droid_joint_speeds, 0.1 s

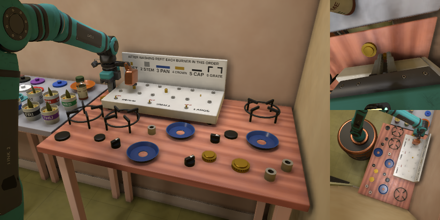R joints -26 17 97 0 66 92, 727 318 18, 0 0 -100, 91 41 -1, 12. Camera 45 -569 522, 67 56 -48, 63 -77 -2

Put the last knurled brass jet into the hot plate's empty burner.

[0.00, -0.03, -0.07, 0.00, 0.10, 0.00, 1.00]
